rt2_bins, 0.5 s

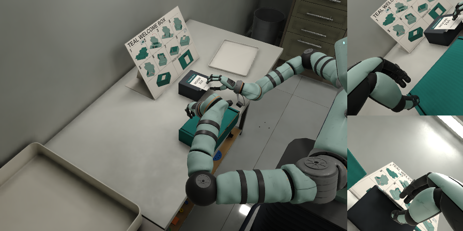R 612 -179 923, 83 20 -53, 51 12 85, 25, tips 13 21 105, 17 59 105, 3 58 105. L 523 99 1000, 2 -15 -99, -97 22 -6, 27, tips 13 -20 104, 18 -59 105, 3 -59 105. Base. Camera 151 791 1860, 39 -56 -73, -82 -57 0

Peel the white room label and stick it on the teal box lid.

0 130 128 128 126 128 128 231 128 134 128 128 124 128 128 122 128 128 128 128 128 128 128 171 128 128 128 128 128 128 128 128 128 128 128 128
